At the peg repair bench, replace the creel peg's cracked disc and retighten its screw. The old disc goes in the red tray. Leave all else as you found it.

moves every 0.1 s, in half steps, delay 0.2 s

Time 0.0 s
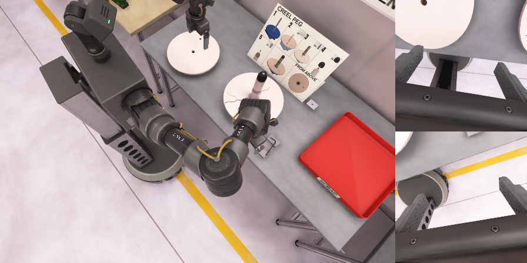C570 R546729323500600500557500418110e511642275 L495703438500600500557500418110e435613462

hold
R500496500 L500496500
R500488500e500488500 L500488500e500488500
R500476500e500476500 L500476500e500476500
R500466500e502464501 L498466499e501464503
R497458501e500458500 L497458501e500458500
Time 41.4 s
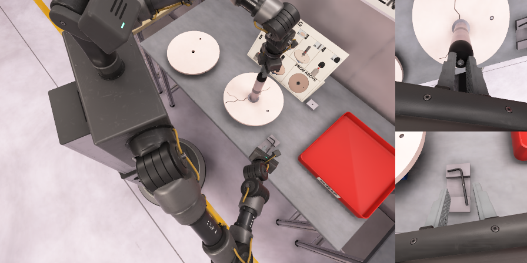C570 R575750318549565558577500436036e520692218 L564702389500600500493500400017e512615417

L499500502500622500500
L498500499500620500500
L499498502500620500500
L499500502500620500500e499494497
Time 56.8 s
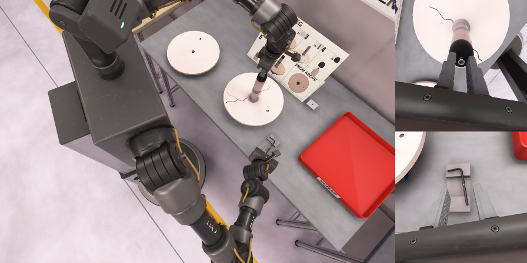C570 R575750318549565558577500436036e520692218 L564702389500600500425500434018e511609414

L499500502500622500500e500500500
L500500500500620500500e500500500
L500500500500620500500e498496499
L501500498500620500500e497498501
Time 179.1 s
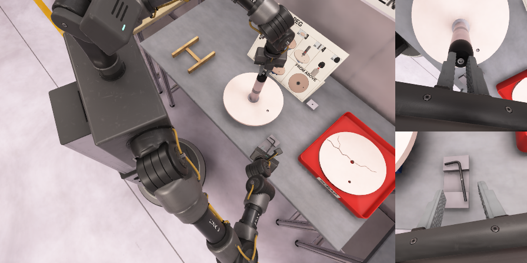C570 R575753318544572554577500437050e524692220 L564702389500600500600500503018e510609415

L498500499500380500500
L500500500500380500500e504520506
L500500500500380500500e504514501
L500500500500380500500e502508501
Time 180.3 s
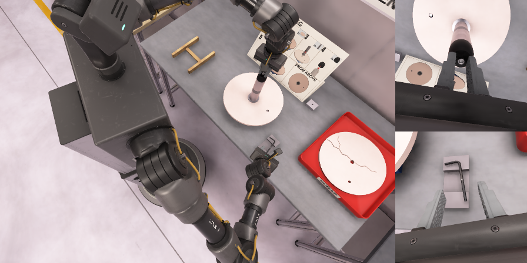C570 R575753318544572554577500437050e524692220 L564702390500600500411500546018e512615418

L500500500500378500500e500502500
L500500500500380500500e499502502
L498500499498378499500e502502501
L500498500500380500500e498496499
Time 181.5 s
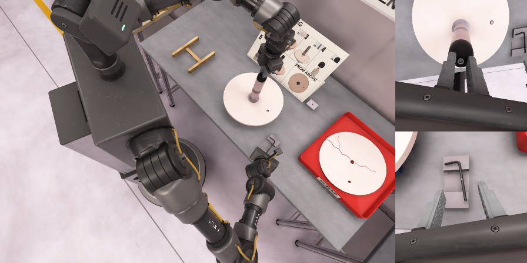C570 R575753318544572554577500437050e524692220 L564702390500600500537500407018e512617418

hold
hold
hold
L498500499500504500500
L500500500500540500500
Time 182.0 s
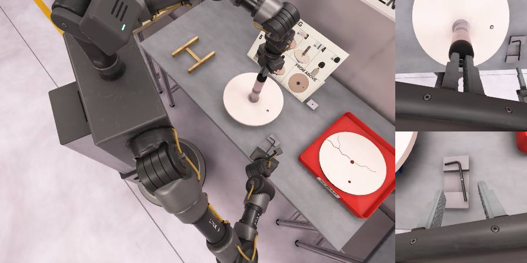C570 R575753318544572554577500437050e524692220 L564702390500600500541500409009e512617418

L500500500500588500500
L500500500500616500500
L500500500500622500500e495468488
L500500500500622500500
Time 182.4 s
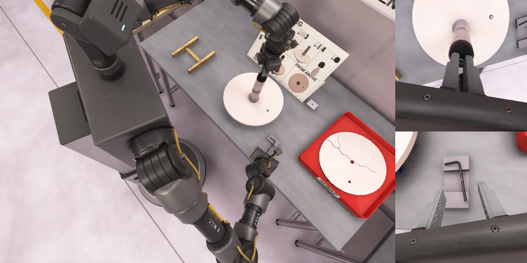C570 R575753318544572554577500437050e524692220 L564702390500600500490500401009e511615417

L500500500500624500500
L500500500502624501500
L500500500503624499500e497486491
L500500500501624498500e501498498
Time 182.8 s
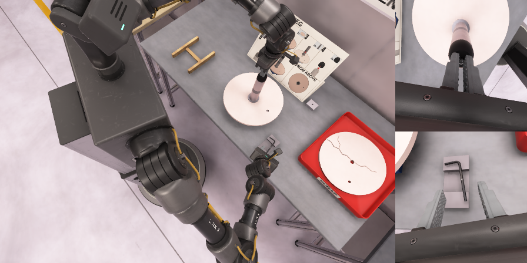C570 R575753318544572554577500437050e524692220 L564702389500600500416500446009e511609414

L500500500500622500500e499500502
L500500500500622500500e500500500
L500500500500622500500e500500500
L500500500500624500500e499500502
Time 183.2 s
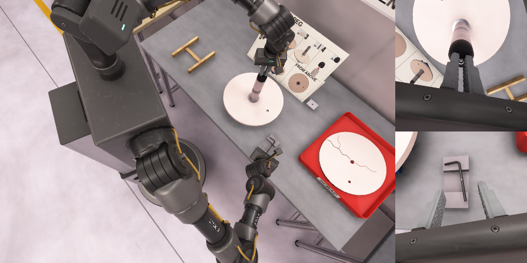C570 R575753318544572554577500437050e524692220 L564702389500600500405500532009e510608414

L500500500500624500500e500498500
L500500500500624500500e501500498
L500500500500622500500e498496499
L500500500500622500500e500500500
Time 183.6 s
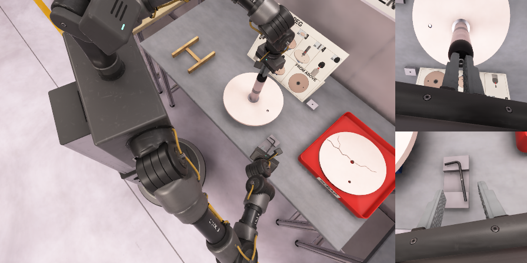C570 R575753318544572554577500437050e523692220 L564702390500600500466500594009e510608414

L500500500500622500500e499502502
L501500498500624500500e499502502
L501500498500624500500e499502502
L501500498500624500500e499500502
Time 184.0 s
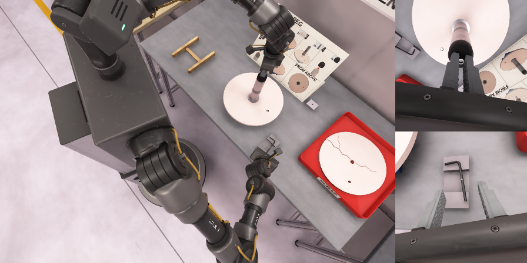C570 R575753318544572554577500437050e524692220 L564702390500600500552500585009e510608414

L501500498498622499500e499498502
L501500498500622500500e500500500
L501500498500622500500e500500500
L501500498500622500500
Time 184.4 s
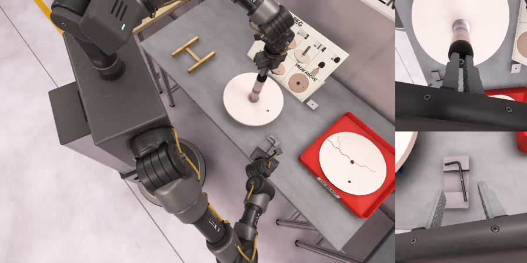C570 R575753318544572554577500437050e524692220 L564702390500600500599500512009e510608414

L501500498500624500500
L501500498500608500500
L501500498500590500500
L501500498500580500500e493470470
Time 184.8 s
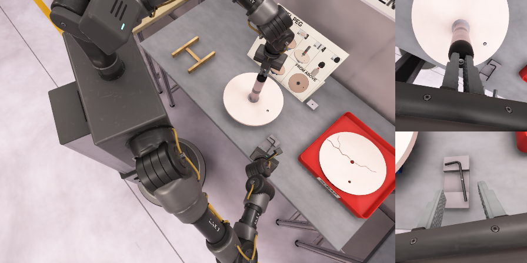C570 R575753318544572554577500437050e524692220 L564702390501600500574500433009e510604411

L501500498500558500500e493468462
L500500500500528500500
hold
hold
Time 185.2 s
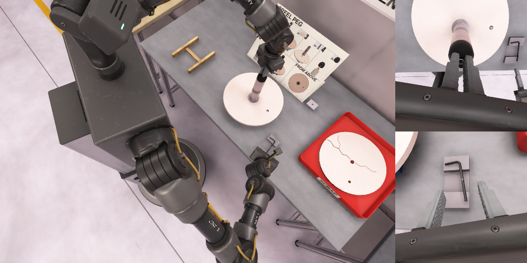C570 R575753318544572554577500437050e524692220 L564702390501600500541500409009e508599406

L500500500500498500515
L500500500500498500509
hold
hold
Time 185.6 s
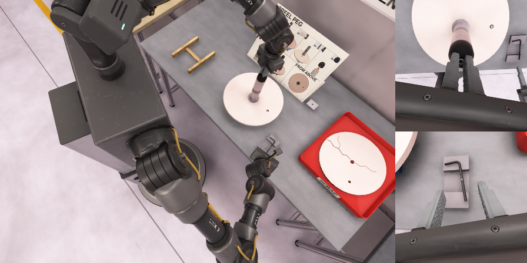C570 R575753318544572554577500437050e523692220 L564702389500600500541500409018e508599406

hold
L499500502500478500500
L500500500500446500500
L498500499500424500500e505522525
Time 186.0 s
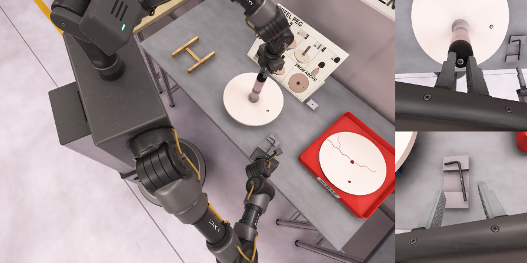C570 R575753318544572554577500437050e523692220 L564703389500600500546500411018e509599406

L498500499500418500500
L500500500500418500500e508532528
L501498503500418500500
L499500502500430500500
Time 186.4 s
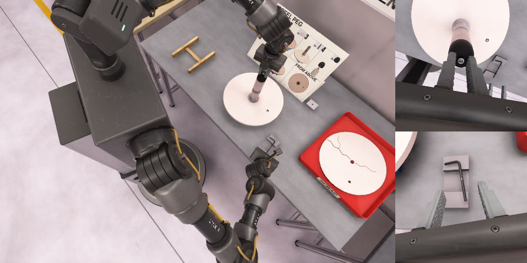C570 R575753318544572554577500437050e524692220 L564702389500600500587499451018e510604412

L498500499500448500483
L499500497500468500500
hold
L500500500
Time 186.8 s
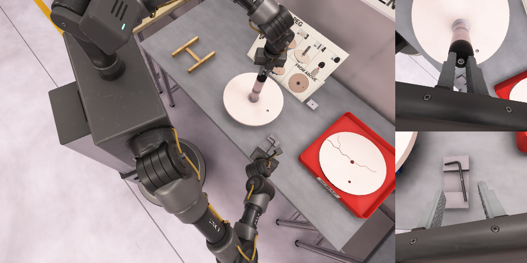C570 R575753318544572554577500437050e523692220 L564702389500600500599500489009e510608414

hold
L500500500500530500500
L500500500500576500500
L500500500500608500500
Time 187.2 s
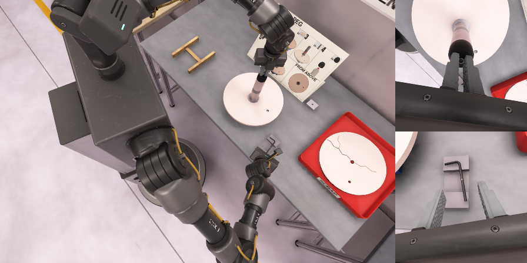C570 R575753318544572554577500437050e523692220 L564702389500600500598500483009e510607414

L500500500500618500500
L500500500500602500500
L502500501500574500500e493474470
L500500500500544500500
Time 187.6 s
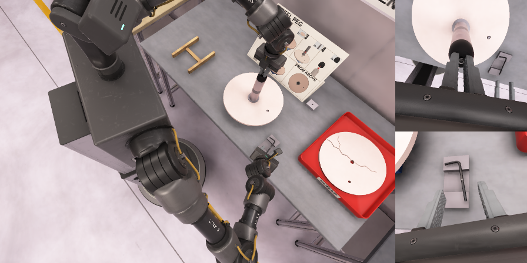C570 R575753318544572554577500437050e523692220 L564702389500600500558500419010e509602410

L500500500502518501500
hold
L500500500500500500500
L500500500499500497521
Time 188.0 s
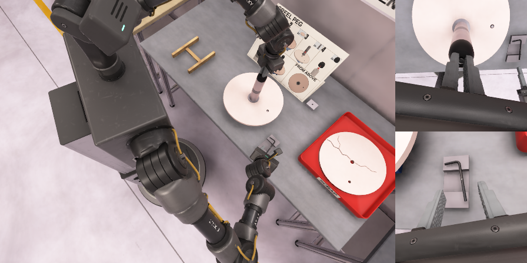C570 R575753318544572554577500437050e524692220 L564703389500600500541500409009e509600406

hold
hold
hold
R500500500500500500476
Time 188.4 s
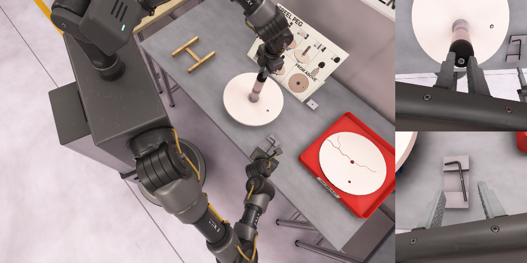C570 R575753318544572554577500437050e524692220 L564703389501600500541500409030e508599407

R501504503497500501500 L500492500
R503512505495500503500 L500480500
R507526511491502508500 L495466509500496500500
R513544517486502512500 L489454520500492500500
